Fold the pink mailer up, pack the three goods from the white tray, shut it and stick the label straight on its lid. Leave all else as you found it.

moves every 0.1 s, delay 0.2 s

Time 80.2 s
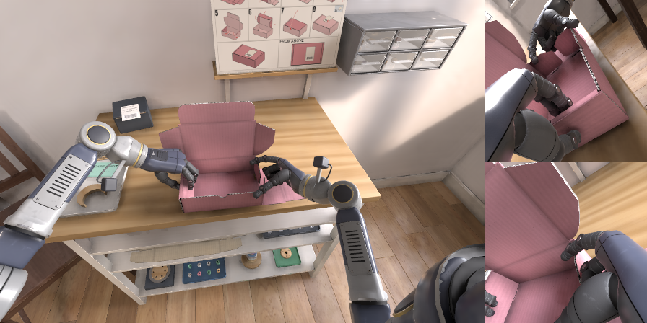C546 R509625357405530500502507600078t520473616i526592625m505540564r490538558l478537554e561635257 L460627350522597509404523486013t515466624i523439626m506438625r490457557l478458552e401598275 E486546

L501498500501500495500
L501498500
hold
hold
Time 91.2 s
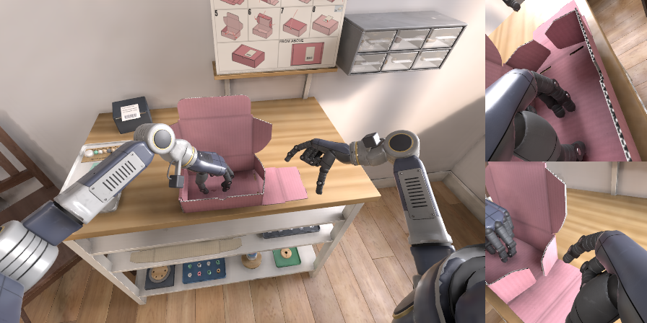C546 R539618357434571474451486586080t509471614i521590625m505540564r490538558l478537554e591618277 L480634353499600503405500470038t516480625i524427625m506427625r490459566l479461559e410592286 E486546

R509499499509487490500
R509499499509487490500
R510499499509488491500 Lt497495499
R510499499509488491500
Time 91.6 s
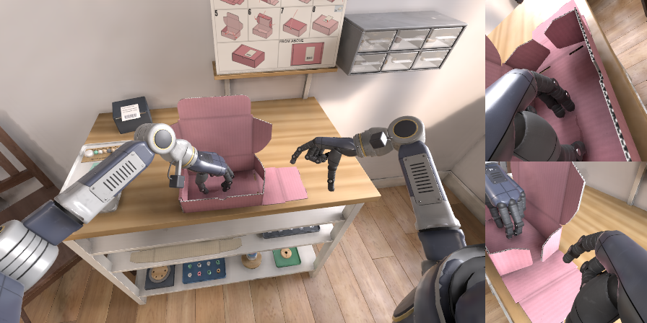C546 R544618356451583474433483572080t509471614i521590625m505540564r490538558l478537554e595613282 L481634353499600503405500470038t515480624i524427625m506427625r490459566l479461559e410592286 E486546

R509499499509487490500e509486507 Li500497501
R509499499509487490500
R510499498509488490500
R509499498509488491500
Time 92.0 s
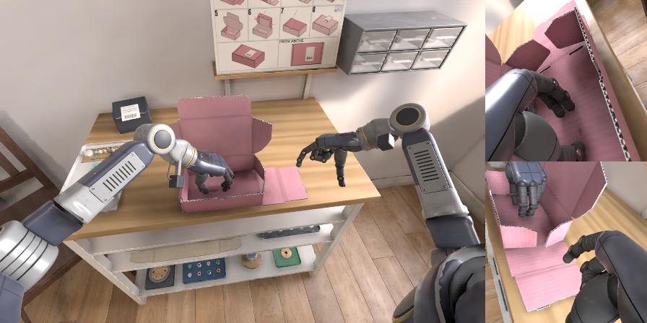C546 R549618356469593479418485555080t509471614i521590625m505540564r490538558l478537554e598607286 L481634353499600503405500470038t515480624i524427625m506427625r490459566l479461559e410593286 E486546

R510500498509488491500 Lt497494500
R510500498509487490500
R510499498509487490500
R509500498509488490500
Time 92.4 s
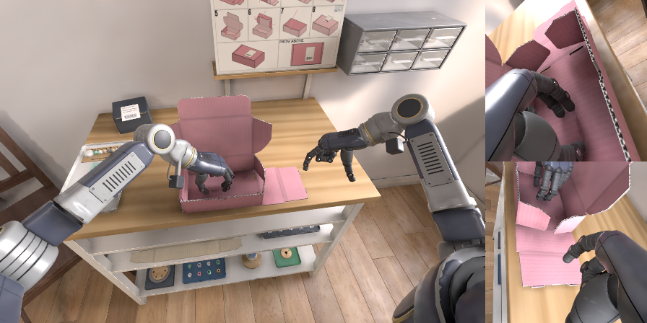C546 R555618355486598488407491536080t509471614i521590625m505540564r490538558l478537554e601603288 L480634353499600503405500470038t515480624i523427625m506427625r490459566l479461559e410593286 E486546

R508500498508490492500
R504500499504494496500
hold
R500500501
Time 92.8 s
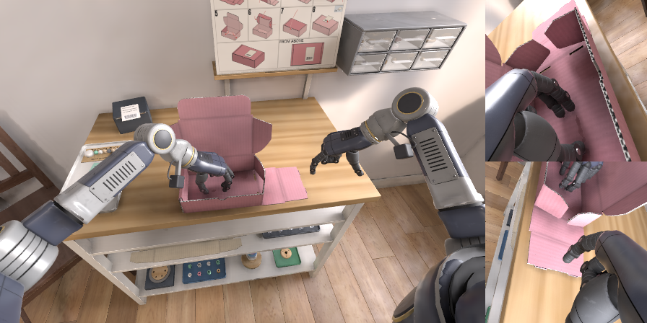C546 R559618355500600500402500519080t509471614i521590625m505540564r490538558l478537554e603601288 L480634353499600503405500470038t515480625i523427625m506427625r490459566l479461559e410592286 E486546

R500500501500500500500
Lt497494499i501496501
Rt512543513i507516498
Rt524600489
Rt521597478
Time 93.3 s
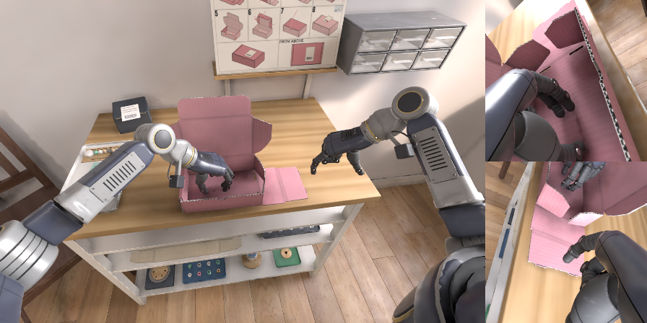C546 R559618355500600500402500519080t509471614i521590625m505540564r490538558l478537554e603600288 L480634353499600503405500470038t515480625i524427625m506427625r490459566l479461559e410592286 E486546

Rt511562470i502507498 Lt497495499
Rt503521481
Rt501508491 Lt498496499
Rt500504494 Lt498497499i500496501
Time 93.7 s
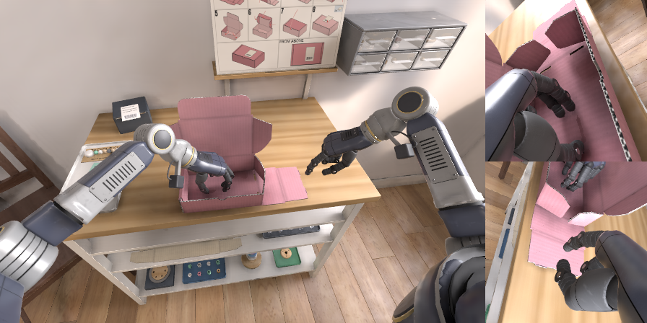C546 R559618355500600500402500519000t532571603i528607623m505540564r490538558l478537554e603600288 L480634353499600503405500470036t514478624i524427625m506427625r490459566l479461559e410593286 E486546

Rt500502498
Lt499498500
Rt500500501 L498508500i500495501
L497500501t500499500
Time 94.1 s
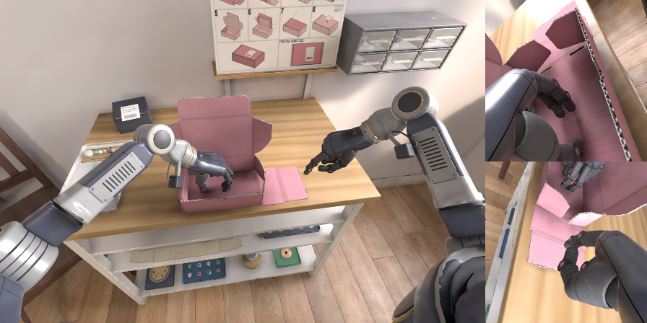C546 R559618355500600500402500519000t533578594i528610622m505540564r490538558l478537554e603600288 L481634353500600503405501470035t513477624i524428625m506427625r490459566l479461559e410593285 E486546

L497497502500501501500i500495501
L499497501t501502501
Lt502503501
Li500503499
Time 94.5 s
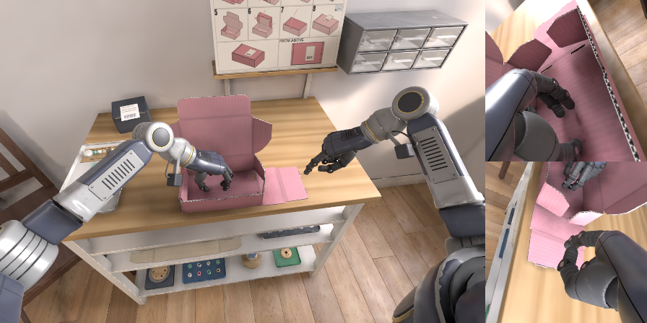C546 R559618355500600499402500519000t533578594i528610622m505540564r490538558l478537554e603600287 L480634353500600503404500471036t513476624i524423626m506427625r490459566l479461559e410592285 E486546

Li500504499
hold
R499499499 L499499499t500501500
R500499498 L498497498
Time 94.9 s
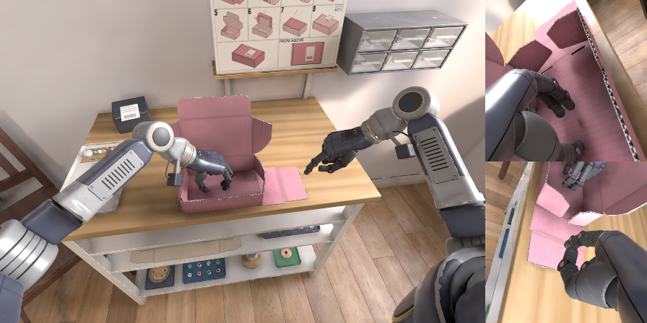C546 R559618355500600500402500519000t533578594i528610622m505540564r490538558l478537554e603600287 L480633353499600503404500471037t515479625i524426625m506427625r490459566l479461559e410592285 E486546

R500499497 L498492496
L498478497
L497464498
L489464498500502501500
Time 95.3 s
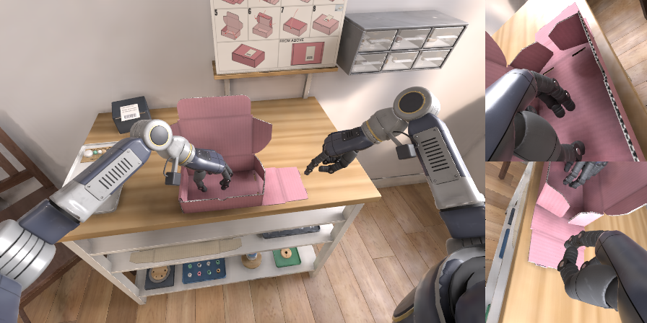C546 R559618354500600500402500519000t533578594i528610622m505540564r490538558l478537554e603600287 L480631352499600503404500471038t515479625i524427625m506427625r490459566l479461559e409592285 E486546

L478472497500505501500
L467484496500508502500e486488495
R499499499 L461496495501509502500
L466511496501507502500
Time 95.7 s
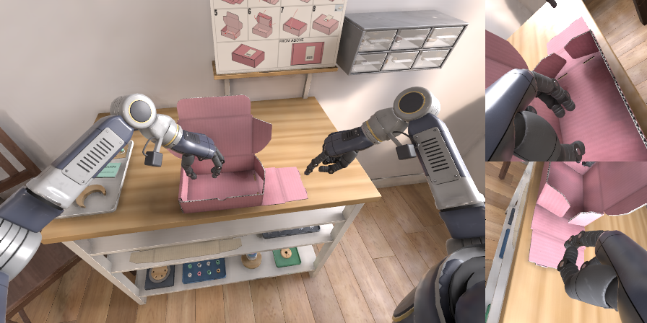C546 R559618354500600500402500519000t533578594i528610622m505540564r490538558l478537554e603600287 L473617352498600504403499476038t515479625i524427625m506427625r490459566l479461559e406585286 E486546

L476523497500505501500
L488518498
L496507499500501501500
hold
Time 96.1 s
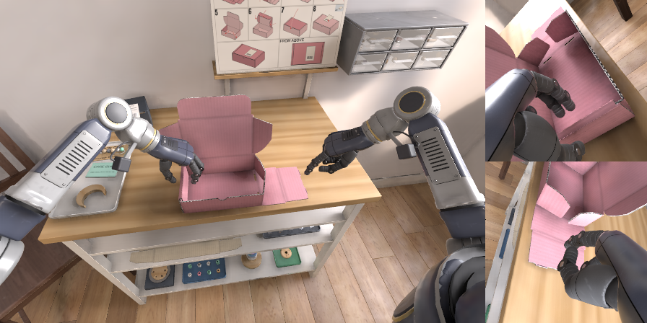C546 R559618354500600500402500519000t533578594i528610622m505540564r490538558l478537554e603600287 L460622351497600505401497486038t515480625i524427625m506427625r490459566l479461559e401586282 E486546

L500499498
hold
Lt500496500i500504500m500503500
L500502499t500494500i500505500m500505500
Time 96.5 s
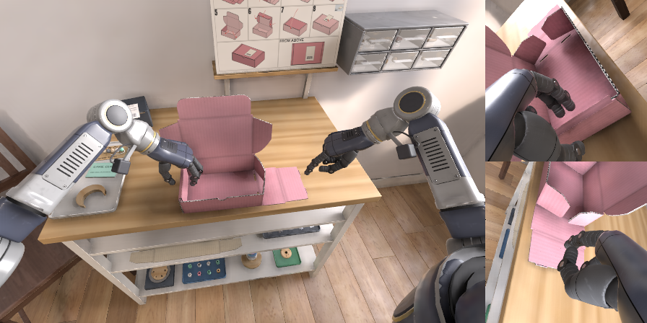C546 R559618354500600500402500519000t533578594i528610622m505540564r490538558l478537554e603600287 L460623350496600505401496486038t515480625i524427625m506427625r490459566l479461559e401587281 E486546

L500505499t500494500i500505500m500505500
L499507499t500495500i500505500m500505500
L499507499t500495500i500505500m500505500
L500507499t500495500i500505500m500505500
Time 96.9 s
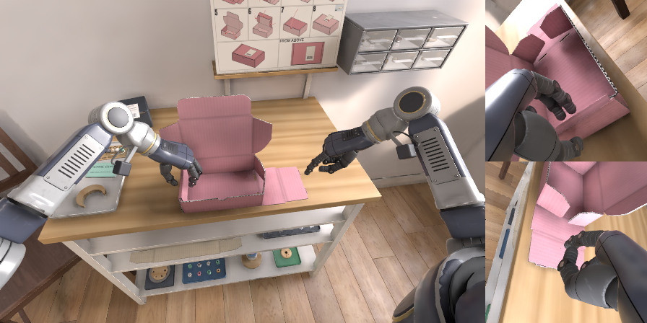C546 R559618354500600500402500519000t533578594i528610622m505540564r490538558l478537554e603600287 L460625350496600505401496486027t515474625i524432625m506432625r490459566l479461559e401588281 E486546

L500506499t500495500i500505500m500505500
L500506499t500495500i500505500m500505500
L500506499t500495500i500506500m500505500
L500504499t500495500i500506500m500505500
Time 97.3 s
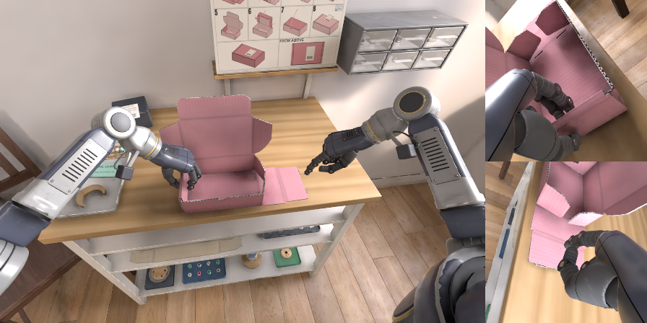C546 R559618354500600500402500519000t533578594i528610622m505540564r490538558l478537554e603600287 L460628351496600505401496486015t515468625i524438626m506438625r490459566l479461559e402589281 E486546

L499501499t500499500i500506500m500505500
Li500506500m500505500
Lt500495498i499502499m500501499
L499501499t501489497i498504498m500502498r500500499l500500499
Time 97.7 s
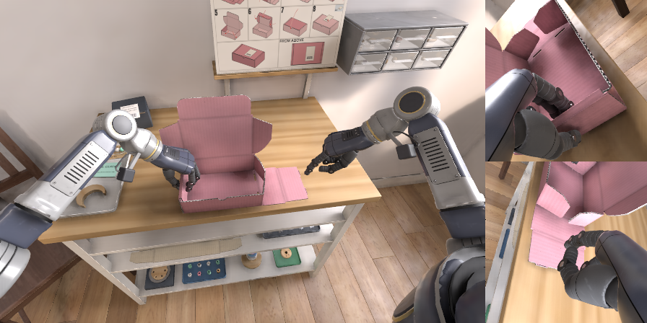C546 R559618354500600500402500519000t533578594i528610622m505540564r490538558l478537554e603600287 L460629351496600505401496486007t515466625i524444626m506443626r490459566l479461559e402590280 E486546

L499506498500500499500t502482494i498506497m500505497r500500497l501500497
L499510498500500498500t502477492i498510496m499508496e500504497
L499513498t502477491i498509496r500500497l501499497e500504498
L499516499r500500497l501499498
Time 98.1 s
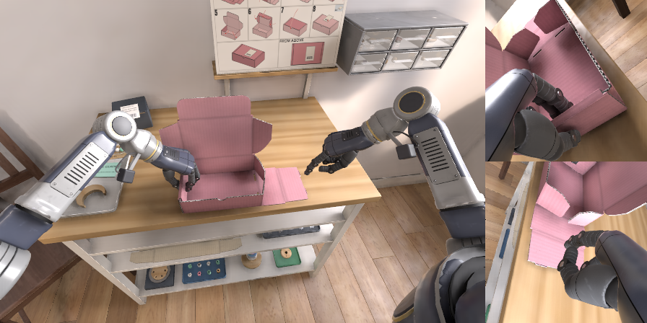C546 R559618354500600500402500519000t533578594i528610622m505540564r490538558l478537554e603600287 L460630351497600506401498486005t515465625i524446625m506445625r490459563l479461558e402591280 E486546

L499516499r500499498l500500498
Lr500499498l500500498
Lr500499498l500500498
hold
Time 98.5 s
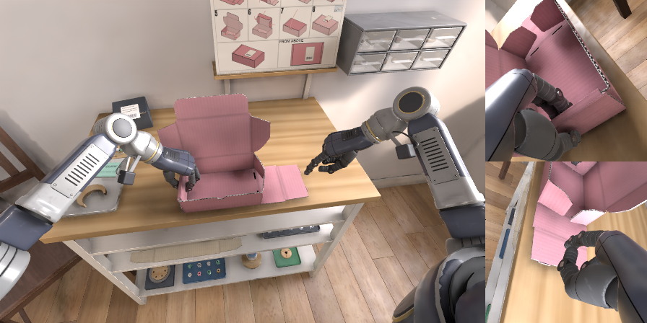C546 R559618355500600500402500519000t533578594i528610622m505540564r490538558l478537554e603600288 L460631352497600506401498486004t515466625i523447624m505447623r490457559l479460555e402591281 E486546

L499512498t502481494i499506498r500500499l500500499
L499506498t501493498i500502499m500502499r500500501
L499499498t500501500i500499500m500499500l500500501
L499496498t500502500i500498500m500498500
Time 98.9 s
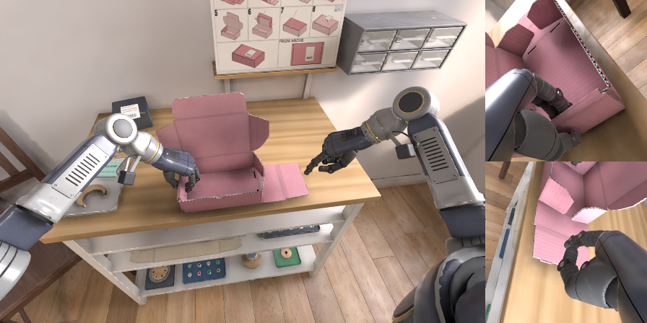C546 R559618355500600500402500519000t533578594i528610622m505540564r490538558l478537554e603600288 L460631351497600506401498486004t515466625i523447624m505447623r490456557l479460553e402591281 E486546

L498493498t500503500i500497500m500497500
L498486498500500498500t500503500i500496500m500496500
L498479498t500509499i500487500m500488501r500500502l500500502
L500474499501500498500t500510500i500485501m500485502r500503505l501501504
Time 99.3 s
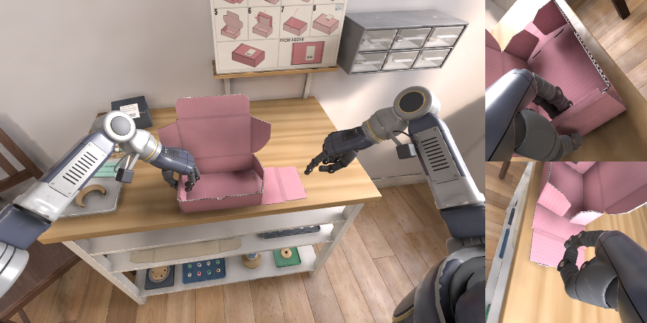C546 R559618354500600500402500519000t533578594i528610622m505540564r490538558l478537554e603600287 L459629350497600505401498486010t514469625i523444625m505444623r490456558l478460554e402590280 E486546

L503472499500499499500i500487501r500502504e498485505
L513479500499497500500m501493501r500501502l501500504
L522490501498495500500t501501500r500500502l500500502
L518497501
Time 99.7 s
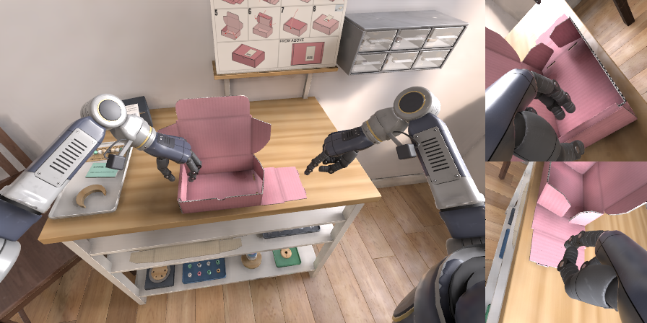C546 R559618354500600500402500519000t533578594i528610622m505540564r490538558l478537554e603600287 L461618351499600505401500485035t514479625i523429625m505429625r490458563l479461557e400586281 E486546

Ll500500501
Lr500501501
L499499498
L499500498r500501501
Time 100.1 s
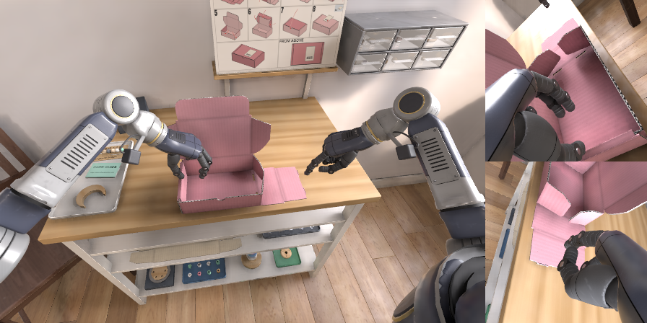C546 R559618354500600500402500519000t533578594i528610622m505540564r490538558l478537554e603600287 L466617351499600503402500481037t515480625i523427626m506427625r490458564l479461559e403585284 E486546

L498504497500499500500r500501501
L498508496500498500500
L498511496
L498512498
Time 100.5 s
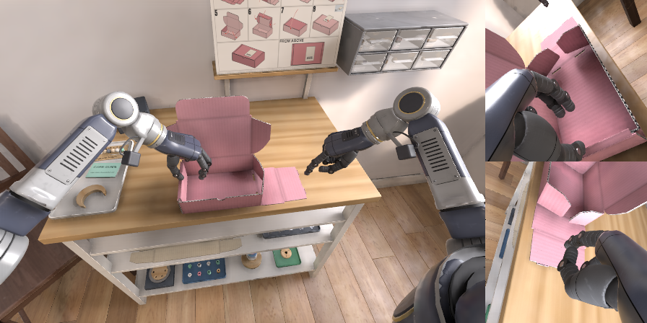C546 R559618354500600500402500519000t533578594i528610622m505540564r490538558l478537554e603600287 L466618350499600503402500480037t515480625i523427626m506427625r490460566l479461560e402586283 E486546

L499513499t501500500
L499513499
hold
hold
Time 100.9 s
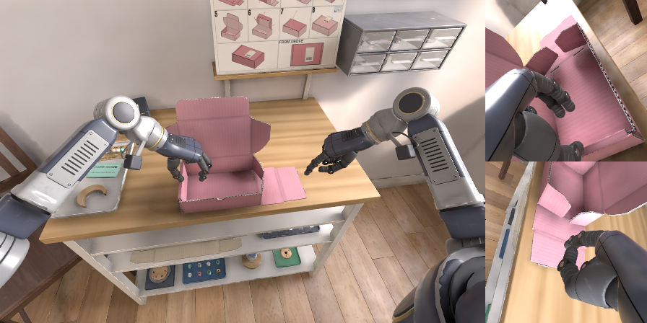C546 R559618355500600500402500519000t533578594i528610622m505540564r490538558l478537554e603600288 L466619351498600504402499480037t514479624i523427626m506427625r490460566l479461560e402587284 E486546

Lt502501501
L498512499
hold
Lt502501501
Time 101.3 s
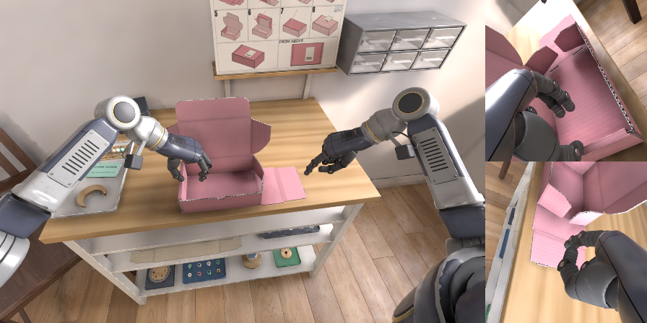C546 R559618355500600500402500519000t533578594i528610622m505540564r490538558l478537554e603600288 L466619351498600504402499480036t514479624i523427626m506427625r490460566l479461560e402586284 E486546

Lt503502501
R498500500 L498510499
R492503498500499500500 L499503499
R485506495 L501494498
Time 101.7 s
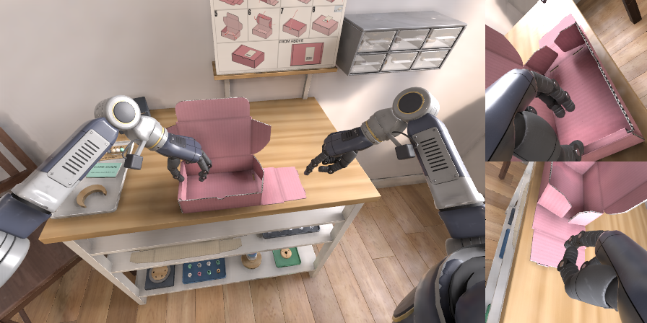C546 R559618355500600500402500519000t533578594i528610622m505540564r490538558l478537554e603600288 L466619351498600504402499480036t514479624i523427626m506427625r490460566l479461560e402586284 E486546

R481507494501498500500 L513494500500499498500e503497504
R481506493 L527500502501497498500t499500500e510499508
R481507493500499500500 L529512501501494499500t498499500e512506506
R481508494500498500500 L524523501500492500500e510511501
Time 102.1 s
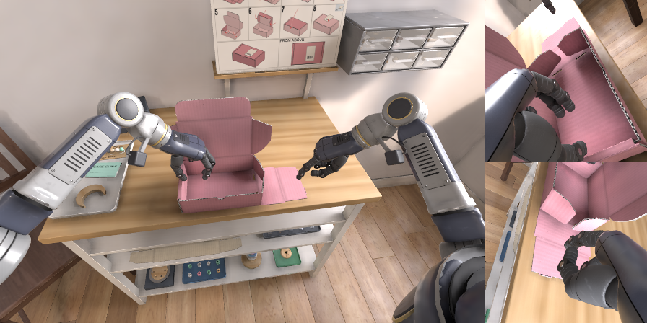C546 R553621352500600500401500516000t533578594i528610622m505540564r490538558l478537554e602602287 L471617351499600503402500478038t517481625i523427626m506427625r490460566l479461560e404585284 E486546

R481508494500498500500 L513531501500494500500e507514498
R481508494 L504534500
R481508494500498500500 L500528499501499500500
R480507495 L500519498
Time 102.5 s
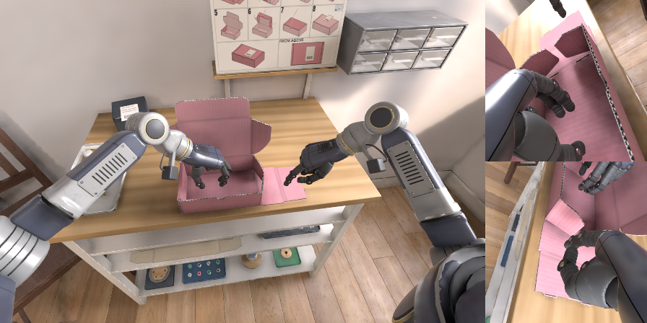C546 R545625350500600500401500514000t533578594i528610622m505540564r490538558l478537554e599606287 L479629352499600503405500470037t515480625i523427626m506427625r490460566l479461560e408589285 E486546

R473504506 L499510499
R464500516
R462499512e488493523 Li501499500
R467500499e491498512 L498508499
